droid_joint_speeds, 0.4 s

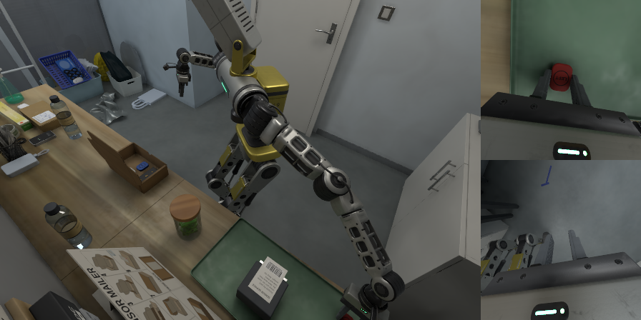R joints -44 49 52 133 67 -98 8, 243 -437 890, 17 0 -98, 1 -100 1, 30. L joints 117 127 -124 30 110 -63 -70, -71 772 770, 26 15 -95, 50 -87 0, 37. Torso joints 398. Base. Camera 333 787 1602, -26 -64 -72, -95 31 7

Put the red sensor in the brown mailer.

[0.00, 0.01, 0.00, 0.00, 0.00, 0.00, 0.01, 0.73, -0.88, 0.35, 0.60, 1.01, 0.05, -0.06, 0.54, 1.00, 0.000, 0.000, 0.000, 0.000]
